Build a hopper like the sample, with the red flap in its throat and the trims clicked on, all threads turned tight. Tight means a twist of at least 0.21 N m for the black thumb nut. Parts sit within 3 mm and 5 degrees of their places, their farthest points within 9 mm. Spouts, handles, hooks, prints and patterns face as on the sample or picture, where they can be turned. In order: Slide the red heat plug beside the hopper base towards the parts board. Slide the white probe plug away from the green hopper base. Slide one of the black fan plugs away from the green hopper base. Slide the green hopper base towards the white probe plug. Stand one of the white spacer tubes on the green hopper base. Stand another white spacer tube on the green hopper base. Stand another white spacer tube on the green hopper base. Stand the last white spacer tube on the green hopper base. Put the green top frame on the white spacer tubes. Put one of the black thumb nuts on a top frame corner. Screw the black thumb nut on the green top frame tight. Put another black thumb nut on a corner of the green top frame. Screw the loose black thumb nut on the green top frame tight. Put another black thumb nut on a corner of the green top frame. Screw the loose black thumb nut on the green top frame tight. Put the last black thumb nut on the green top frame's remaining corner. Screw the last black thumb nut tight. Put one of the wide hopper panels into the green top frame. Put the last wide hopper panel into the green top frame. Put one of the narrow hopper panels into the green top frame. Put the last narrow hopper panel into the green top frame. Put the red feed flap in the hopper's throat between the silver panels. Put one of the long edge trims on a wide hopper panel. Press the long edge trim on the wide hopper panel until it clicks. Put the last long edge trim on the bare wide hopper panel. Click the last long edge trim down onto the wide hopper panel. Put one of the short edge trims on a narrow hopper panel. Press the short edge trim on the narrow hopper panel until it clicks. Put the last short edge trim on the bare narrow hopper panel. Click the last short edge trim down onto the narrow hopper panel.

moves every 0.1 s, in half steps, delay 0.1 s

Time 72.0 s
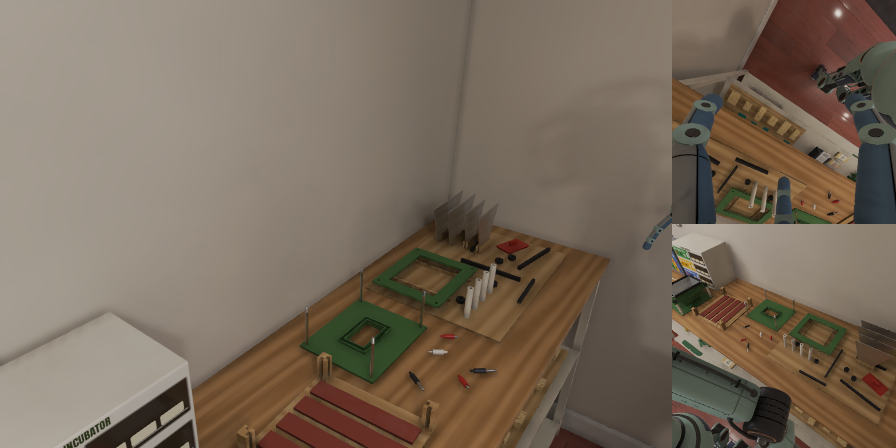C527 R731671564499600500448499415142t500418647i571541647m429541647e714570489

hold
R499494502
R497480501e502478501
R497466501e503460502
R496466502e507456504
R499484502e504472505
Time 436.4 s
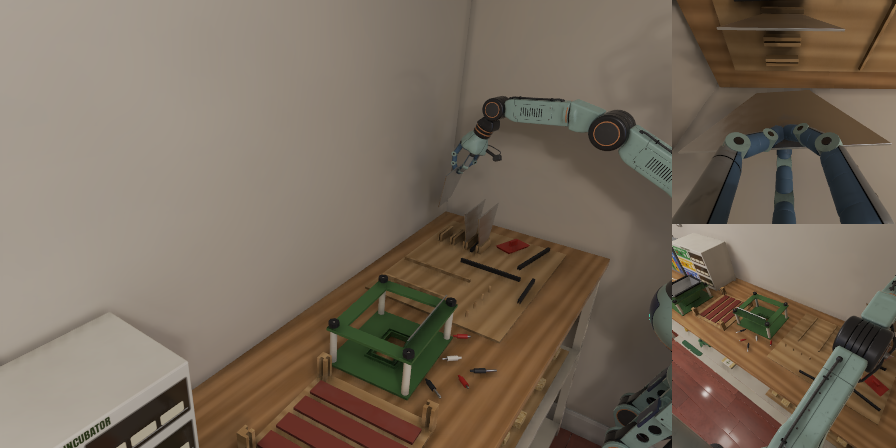C527 R610660688466591524412479457000t500493646i507502646m491505647e696607616

R504474497
hold
hold
hold
hold
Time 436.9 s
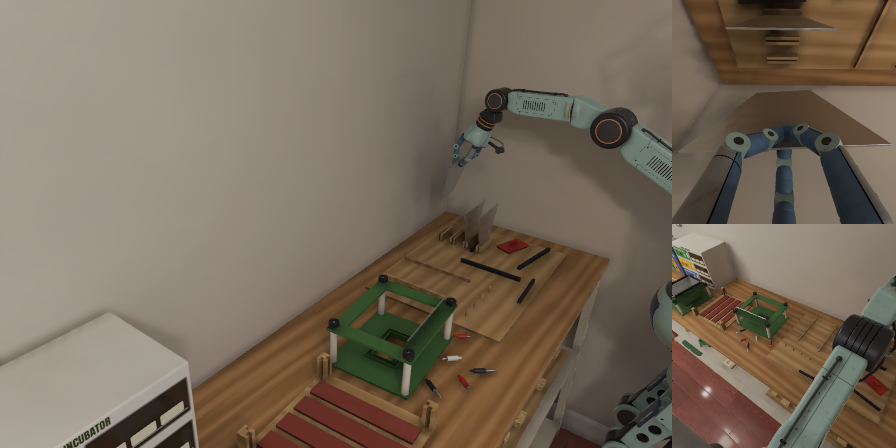C527 R610657687467591523412479457000t500493646i507502646m491505647e696606615

B500502500
B500506500
B500509500
B500511500
B500514500
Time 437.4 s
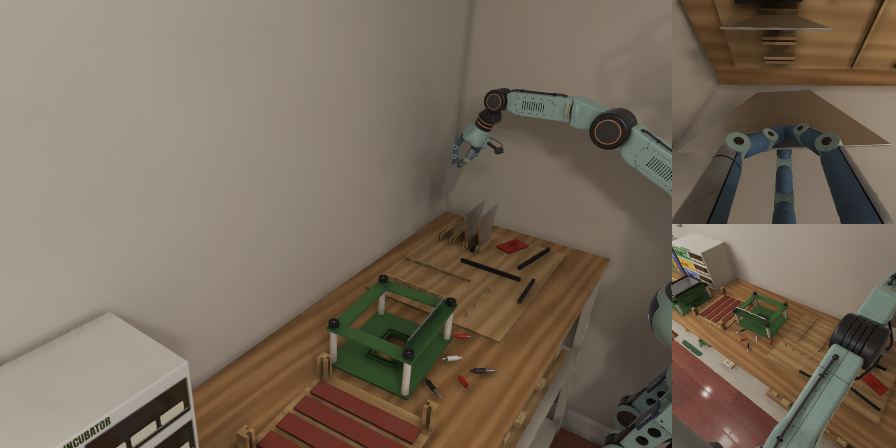C527 R608657684467591523412479457000t500493646i507502646m491505647e694606613

B500516500
B500519500
B500522500
B500524500
B500526500
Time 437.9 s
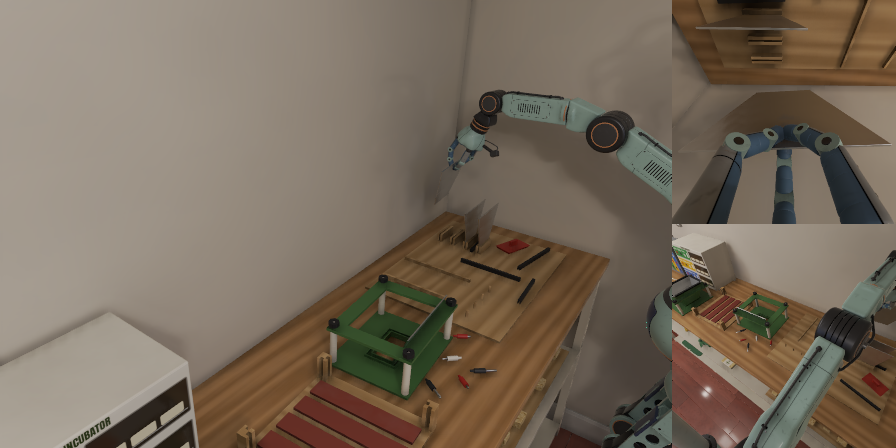C527 R602657676467591523412479457000t500493646i507502646m491505647e688606604

B500527500
B500530500
B500532500
B500534500
B500535500
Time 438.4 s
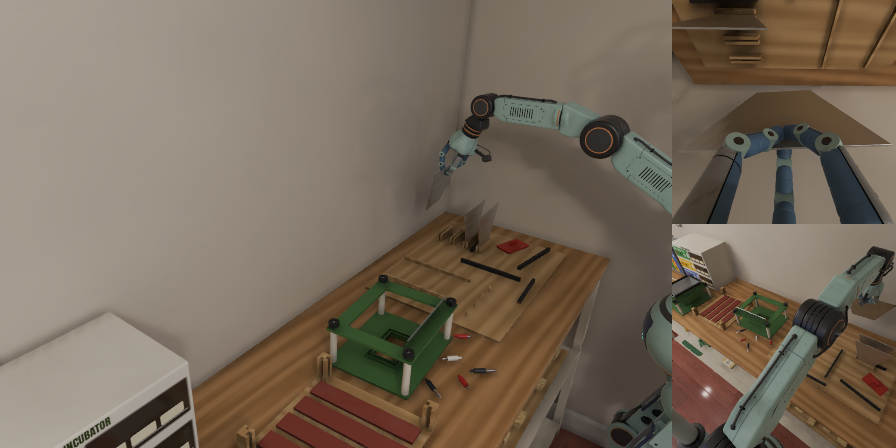C527 R592657662467591523412479457000t500493646i507502646m491505647e678606591

B500536499
B500536499
B500537500
B500539500
B500539500
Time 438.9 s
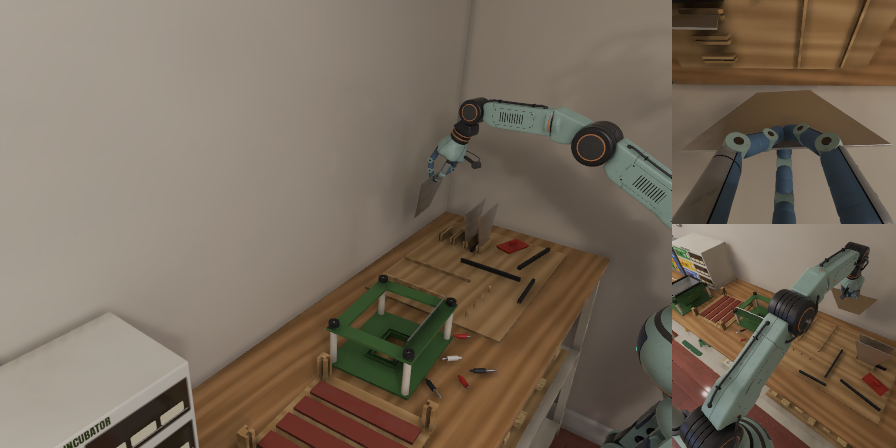C527 R580657646467591523412479457000t500493646i507502646m491505647e665606574

B500539500
B500539500
B500539500
B500539500
B500538500
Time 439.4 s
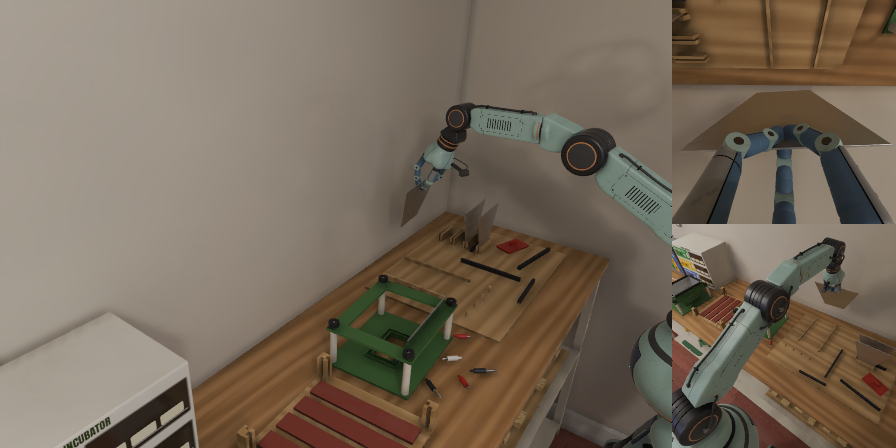C527 R566657629467591524412479457000t500493646i507502646m491505647e652606557

B500538500
B500537500
B500536500
B500534500
B500533500
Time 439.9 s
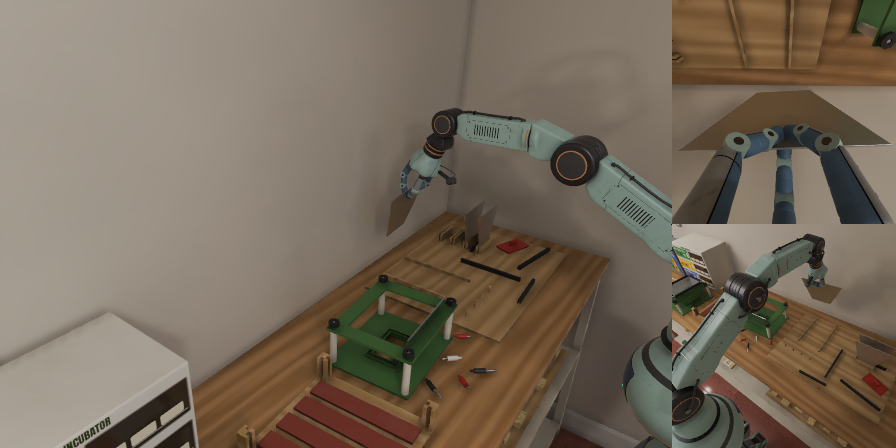C527 R554657613467591524412479457000t500493646i507502646m491505647e640606541

B500531499
B500529499
B500527500
B500525500
B500523500
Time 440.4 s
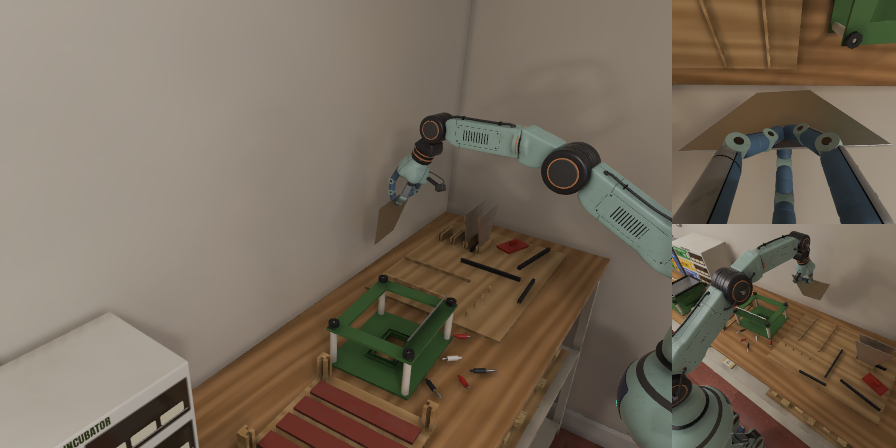C527 R545657600467591524412479457000t500493646i507502646m491505647e631606529

B500521500
B500518500
B500515500
B500513500
B500510500
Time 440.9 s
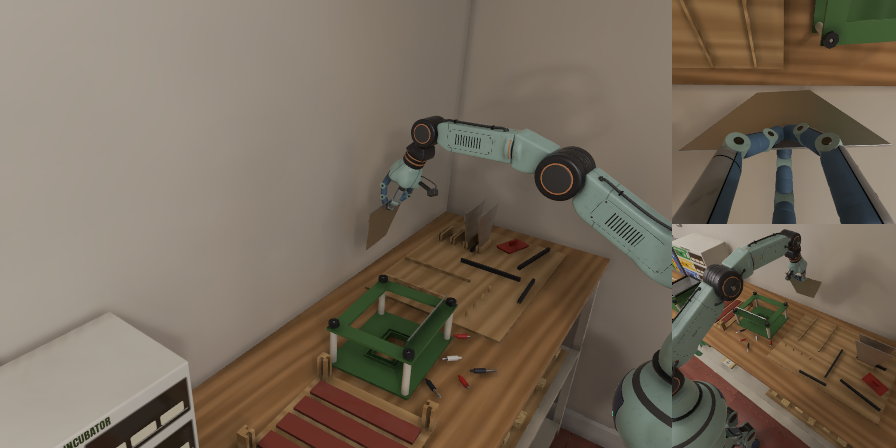C527 R539657593467591524412479457000t500493646i507502646m491505647e625606521

B500507500
B500504500
hold
hold
hold
